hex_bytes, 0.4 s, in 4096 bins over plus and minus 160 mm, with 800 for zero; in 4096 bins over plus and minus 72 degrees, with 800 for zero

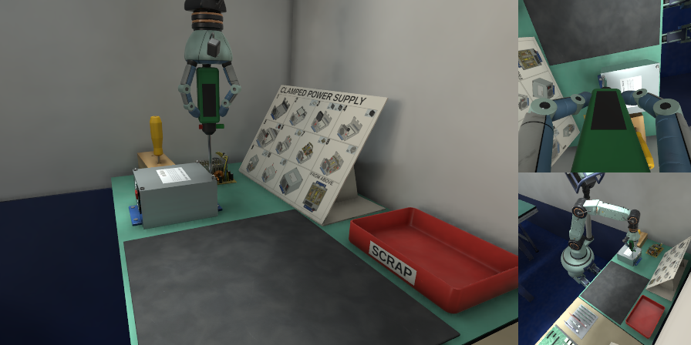R -100 95 694, -1 100 -2, -96 0 27, 40, tips 0 -26 145, 26 17 146, -22 13 145. Base. Camera 330, 0 31 95, 100 -1 0

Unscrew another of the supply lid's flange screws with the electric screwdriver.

A11A637DC800800800D30800800800800800800800800800800800800
